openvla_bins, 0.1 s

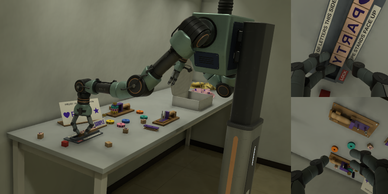R 160 -99 1955, -37 79 49, -16 46 -87, 38, tips 0 -28 146, 12 27 147, -12 27 147. L -319 173 1587, -10 97 24, 98 14 -16, 23, tips 0 20 145, 12 -26 147, -12 -14 144. Base. Camera 1346, 8 -97 -22

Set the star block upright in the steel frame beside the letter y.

128 128 128 128 128 128 78 128 128 128 128 128 128 128 128 128 129 122 127 128 130 128 75 128 128 128 128 129 127 128 127 128 128 128 128
